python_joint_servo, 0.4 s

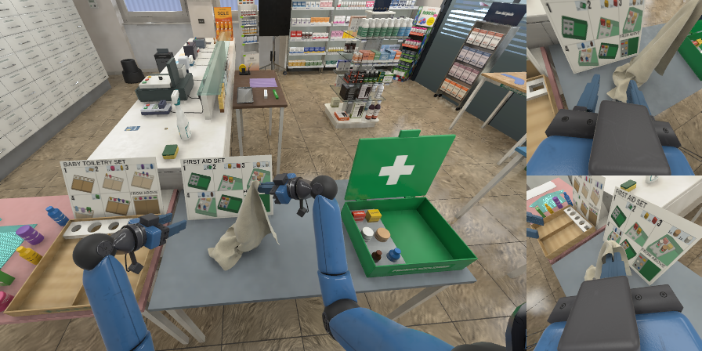R joints -2 19 111 46 -83 -41, 614 -41 1121, 51 73 -46, 83 -56 5, 2. L joints 23 3 131 43 -93 -35, 521 239 1089, 70 -45 -56, -53 -85 2, 50. Torso joints 716. Base. Camera 113 -7 1647, 73 -6 -68, -8 -100 0
right.servo_j([-0.030, 0.331, 1.936, 0.796, -1.454, -0.718])
right.gripper.move(0.002)
left.servo_j([0.407, 0.055, 2.285, 0.758, -1.627, -0.610])
left.gripper.move(0.050)
torso.move(0.716)
base.move(0.000, 0.000, 0.000)

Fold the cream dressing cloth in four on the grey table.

right.servo_j([-0.065, 0.387, 2.104, 0.674, -1.438, -0.434])
right.gripper.move(0.000)
left.servo_j([0.343, 0.163, 2.204, 0.869, -1.658, -0.666])
